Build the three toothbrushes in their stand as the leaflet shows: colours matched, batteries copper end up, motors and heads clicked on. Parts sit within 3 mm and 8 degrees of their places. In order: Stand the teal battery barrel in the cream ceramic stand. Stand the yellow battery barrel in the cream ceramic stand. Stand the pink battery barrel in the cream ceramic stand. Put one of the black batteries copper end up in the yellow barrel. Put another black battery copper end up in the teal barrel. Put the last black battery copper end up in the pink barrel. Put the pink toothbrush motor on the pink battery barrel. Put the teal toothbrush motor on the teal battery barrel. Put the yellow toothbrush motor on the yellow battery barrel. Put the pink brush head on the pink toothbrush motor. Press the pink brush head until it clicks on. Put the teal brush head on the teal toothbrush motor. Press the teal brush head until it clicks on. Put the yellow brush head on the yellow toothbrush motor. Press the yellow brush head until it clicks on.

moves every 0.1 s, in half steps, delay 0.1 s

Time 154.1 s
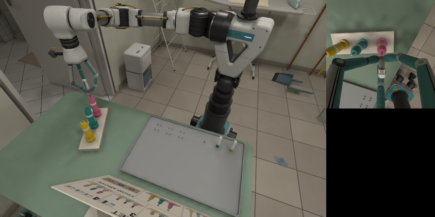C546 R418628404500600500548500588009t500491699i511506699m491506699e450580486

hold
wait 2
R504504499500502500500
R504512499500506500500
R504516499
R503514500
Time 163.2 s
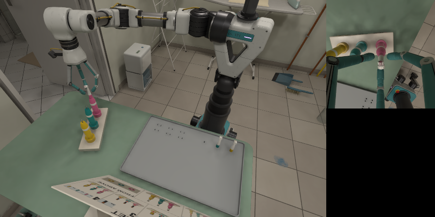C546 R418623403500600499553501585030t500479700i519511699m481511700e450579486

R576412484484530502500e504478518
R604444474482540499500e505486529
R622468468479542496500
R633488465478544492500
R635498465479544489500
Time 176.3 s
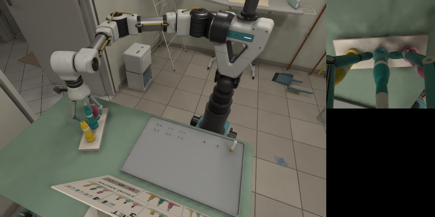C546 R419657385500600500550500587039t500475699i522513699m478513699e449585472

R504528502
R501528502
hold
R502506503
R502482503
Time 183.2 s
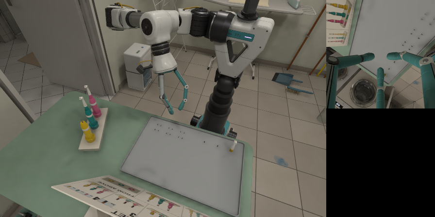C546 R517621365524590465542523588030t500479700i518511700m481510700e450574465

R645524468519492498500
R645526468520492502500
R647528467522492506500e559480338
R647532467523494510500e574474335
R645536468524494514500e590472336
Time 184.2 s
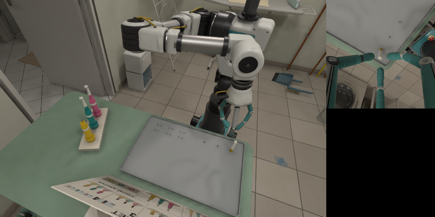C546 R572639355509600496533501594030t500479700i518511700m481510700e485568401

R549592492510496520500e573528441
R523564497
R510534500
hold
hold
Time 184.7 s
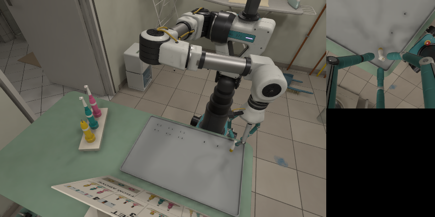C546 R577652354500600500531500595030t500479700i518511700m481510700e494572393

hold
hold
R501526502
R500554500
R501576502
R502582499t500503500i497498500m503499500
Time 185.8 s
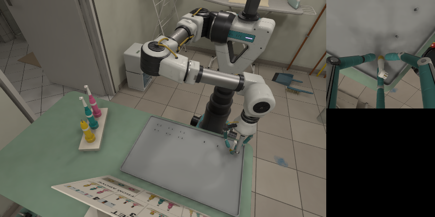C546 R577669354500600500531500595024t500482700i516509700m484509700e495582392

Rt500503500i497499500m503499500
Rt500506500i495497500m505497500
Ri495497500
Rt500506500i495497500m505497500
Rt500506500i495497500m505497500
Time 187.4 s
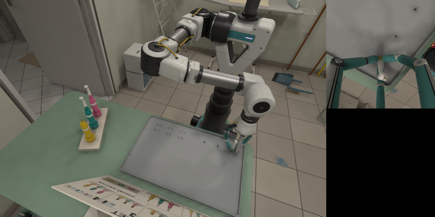C546 R577667354500600500534500594009t500490699i509505699m490506699e495581392

R492430503500538500500
R484430502501546502500
R477434503501550502500
R468438502501552502500
R461444505500552500500
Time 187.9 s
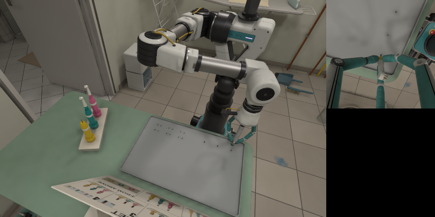C546 R573653354499600500561500580009t500490699i509505699m490506699e492572395

R451450505500552500500
R447454506500552500500e458470538
R441460506501552502500e460468539
R439464507501552502500
R439468507501552502500
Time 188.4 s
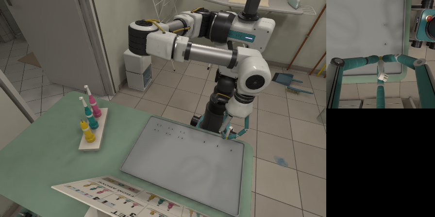C546 R562645355500600500585500553009t500490699i509505699m490506699e484566402

R437470506500552500500
R437472506500552500500
R434474506500552500500
R434476506501552502500i491497497
R434478506501552502500
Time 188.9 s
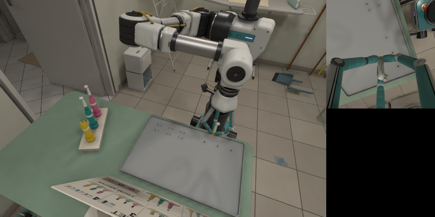C546 R548639356500600500598500518009t500490699i509505699m489506699e475563411

R434480506501552502500
R434480506500552500500
R434482506500552500500e465486553
R434482506500550500500e468488550
R432482507501550502500
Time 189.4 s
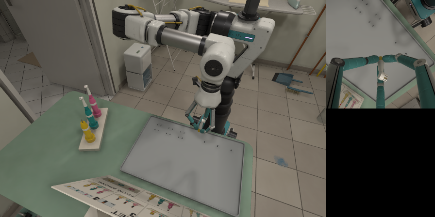C546 R534636357500600500598500482009t500490699i509505699m489506699e468561421

R432484507501552502500
R432484507501552502500
R432484507498552501500
R432484507498552501500
R432484507500552500500
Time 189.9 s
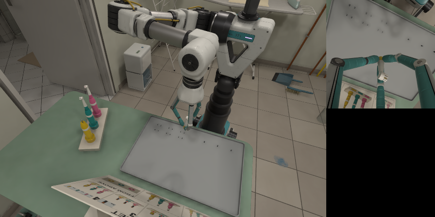C546 R520633359500600500586500449009t500490699i509505699m489506699e463560430

R432484507500552500500e480492546
R434486506501552502500
R432486507501552502500
R432486507501552502500
R432486507500552500500
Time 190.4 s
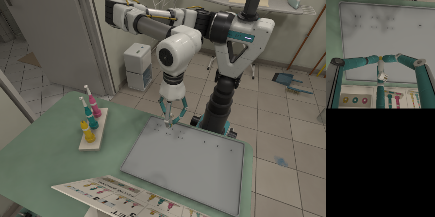C546 R506630360500600501562501421009t500490699i509505699m489506699e459559438

R432486507498552501500
R432486507498552501500
R431486506500550503500
R431488506501550502500
R432488507500552500500e491498530
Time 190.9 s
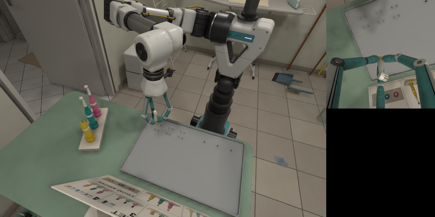C546 R491628361500600500530500405009t500490699i509505699m489506699e457559445

R432488507500552500500e492498532
R432488507498552501500i492496497m510496496e492498526
R432488507498552501500e492502529
R431490506501552502500e494502522
R432488507500552500500e494502525
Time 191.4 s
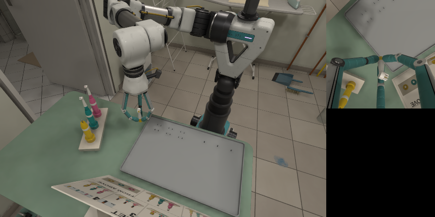C546 R477626362501600500494500400009t500490699i509505699m490506699e455558451

R432488507500552500500
R432488507498552501500
R432490507500552503500
R432490507501552502500
R432490507501550502500
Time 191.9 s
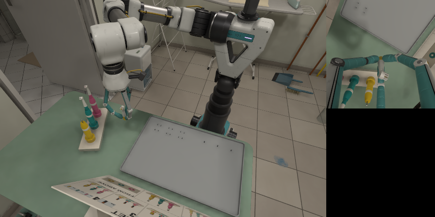C546 R462625363500600500458500409009t500490699i509505699m490506699e454559455

R432490507500550500500
R432490507498552501500t500504499m509494497e499496508
R432490507498552501500
R432490507500552503500
R432492507501552502500
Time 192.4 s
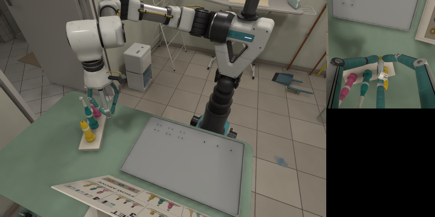C546 R448623364501600500429500430009t500489699i509505699m490506699e454558456

R431492506500552500500
R431492506500552500500
R432494507498552501500
R432496507500552503500
R432498507500552503500
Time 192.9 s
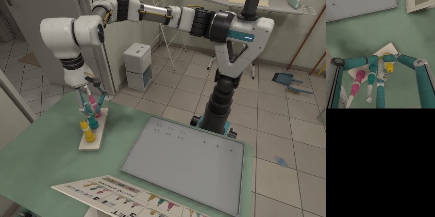C546 R433622365501600500408500460009t500489699i509505699m490506699e454559455

R435504508501552502500e504502482
R439512507500550500500e502502480
R452522507500542500500
R464528505498534501500
R480524503
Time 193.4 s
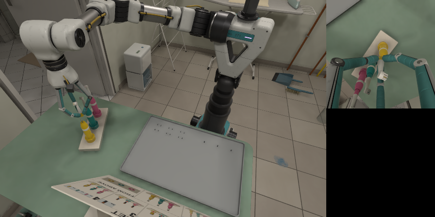C546 R422626366501600500400501491009t500489699i509505699m490506699e455560453

hold
hold
R502498503501502502500
hold
hold
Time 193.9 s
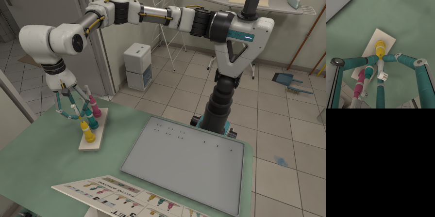C546 R420628366500600500400500496009t500489699i509505699m490506699e454560453

R503496500500500500500
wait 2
R506504501
R506510501503498500500
R506514501
R503514500
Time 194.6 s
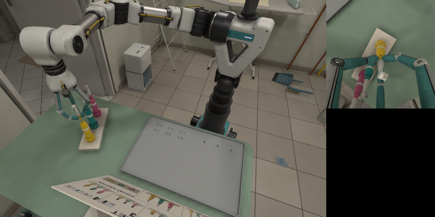C546 R420629366500600501400500495009t500489699i509505699m490506699e454561452

R503512500
R503510500
R504510502
R504512502
R504514502
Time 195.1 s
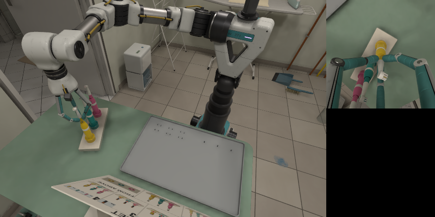C546 R420632366500600501400500495009t500489699i509505699m490506699e454562452

R503514500
R503512500
hold
hold
hold
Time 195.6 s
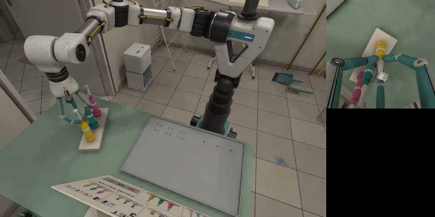C546 R420634366500600501400500495010t500489699i509505699m490506699e454563452

Rt500504499i494498498m507496497
Rt500501499i498499499m502499499
Rt500499500i501500500m499500500
Rt500498500i501501500m499501500
Rt500498500i501501500m499501500
Rt500498500i502501500m498501500
Rt500496500i504503500m496502500
Rt500496500i504503500m497502500
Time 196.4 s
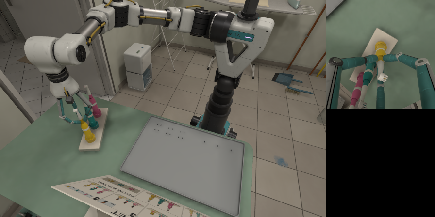C546 R420635366500600501400500495016t500486699i512506699m487507699e454563452

hold
hold
R503500500t500497500i503502500m497502500
R502512503497500500500t500492500i507504500m493504500
R502530503
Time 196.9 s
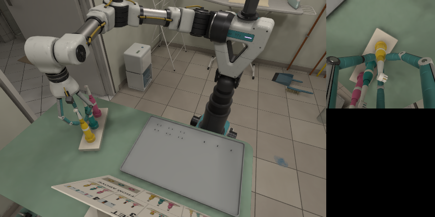C546 R420635366500600501400500495030t500479699i518511699m482511699e454563452

R502550503
R503568500
R503586500e496532495
R503594500
R504582502
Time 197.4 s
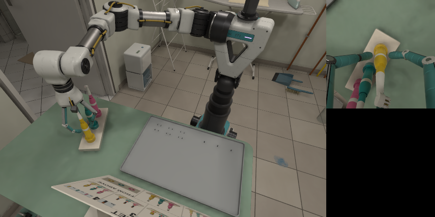C546 R420649366501600500400501495038t500475699i522513699m478513699e453569453

R504564502
R504544502
R504534502
R503526500
R501530502
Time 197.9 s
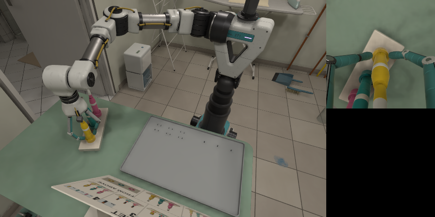C546 R420658366500600499400500495038t500475699i522513699m478513699e452573452

R501528502
R502516503
R504494505
R501468504
R500430503e504470505
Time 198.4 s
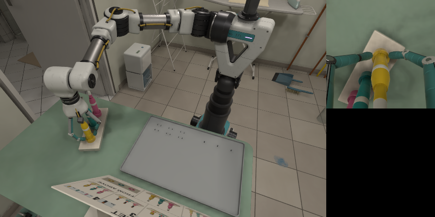C546 R420659366500600500400500495038t500475699i522513699m478513699e452573452

R501392502t500502500i498499500m502499500
R505376504t500504500i496497500m504498500
R507386502t500504500m504498500
R506416501t500504500i496498500m504498500
R503446500t500504500i496498500m504498500
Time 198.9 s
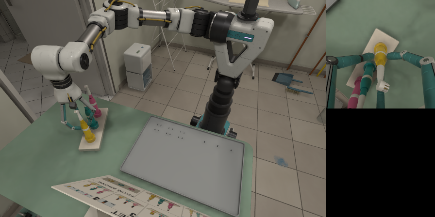C546 R420638367500600500400500495029t500479699i518510699m482510699e453565454

Rt500501500i498499500m502499500
R503486500t500504499i494497498m505497498
Rt500501500i499499500m501499500
Rt500503499i496497499m504497499
Rt500500501i501500501m499500501
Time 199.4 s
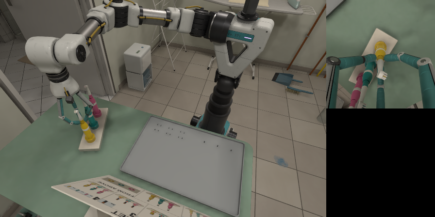C546 R420635366500600500400500495017t500484699i512507699m487507699e453564453

Rt500503501i497499501m503499501
Ri497499501m502499501
Rt500505500i496498500m504498500
Rt500505500i495497500m504497500
Rt500505500i499500500m501500500
Rt500503499i495497498m505497498
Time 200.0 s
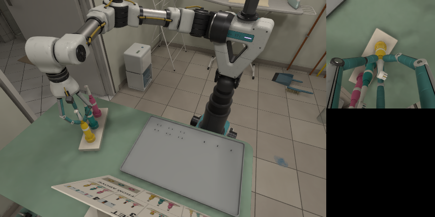C546 R420635366500600500400500495011t500488700i510506700m489506700e453564453

Rt500504498i494496497m507496497
R503492500t500503498
R504486502
R504484502m506497498
hold
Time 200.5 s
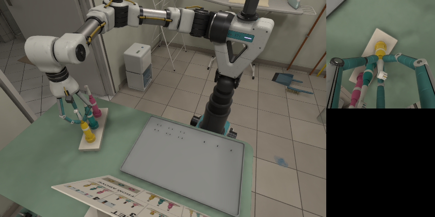C546 R420634366500600500400500495010t500488699i509505700m490506700e454564453

hold
R503494500
hold
hold
hold
Ri494498498
